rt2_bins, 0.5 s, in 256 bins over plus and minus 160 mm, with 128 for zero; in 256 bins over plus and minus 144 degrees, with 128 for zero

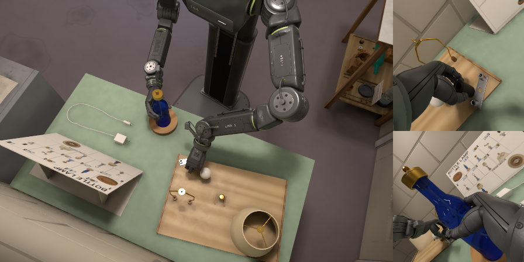R 434 -2 133, 24 97 -3, 97 -24 1, 48, tips 13 7 105, 18 67 105, 4 68 105, -10 70 102, -23 76 91. L 525 203 49, 0 0 -100, -99 -15 0, 23, tips 13 -20 104, 21 -56 106, 5 -56 105, -8 -33 50, -18 -33 45. Base. Camera 789 371 1126, -33 -20 -92, -56 83 2

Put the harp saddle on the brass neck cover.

0 128 128 128 128 128 128 151 128 128 128 128 128 128 128 128 128 128 128 128 128 128 128 87 132 151 128 128 128 230 128 128 128 128 128 128 128 128 128 127 127 128 128 127 128 128 128 128
